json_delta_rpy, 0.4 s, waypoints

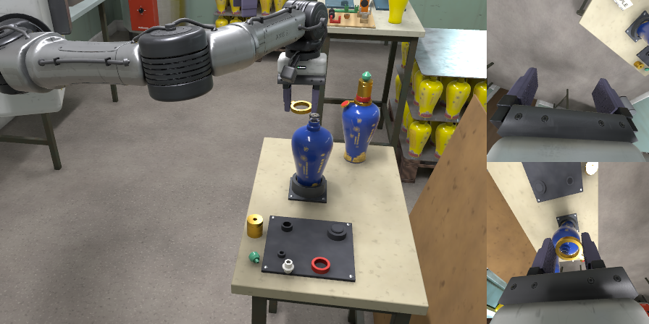R 588 -306 277, 1 -10 -100, -92 39 -4, 44. L 557 89 379, 0 0 -100, 0 -100 0, 94. Camera 258 -1183 724, 19 82 -54, 97 -23 0

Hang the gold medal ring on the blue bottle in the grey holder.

{"right": {"position": {"x": 38.0, "y": 31.6, "z": -2.3}, "rotation": {"roll": -1.3, "pitch": 1.8, "yaw": 25.8}, "grip": 0.41}, "left": {"position": {"x": 0.2, "y": -0.1, "z": 0.2}}}
